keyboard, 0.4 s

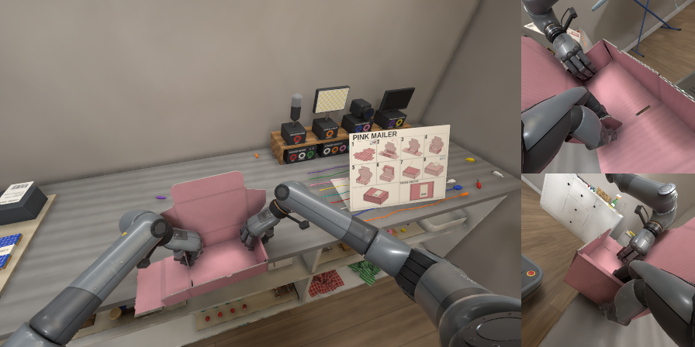R -11 651 407, -11 99 -5, -94 -12 -32, 18, tips 17 35 121, 25 68 124, 6 69 125, -15 70 120. L -219 658 352, -8 100 -5, -94 -9 -34, 0, tips 15 -33 124, 23 -47 124, 6 -48 123, -13 -49 121. Base. Camera 1476, 0 65 76, 100 0 0

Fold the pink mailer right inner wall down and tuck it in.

R> d1 w1 k1 j2 x17 thumb 1 5 -1 index 0 -4 -1 middle 0 -5 -1 ring 0 -1 0
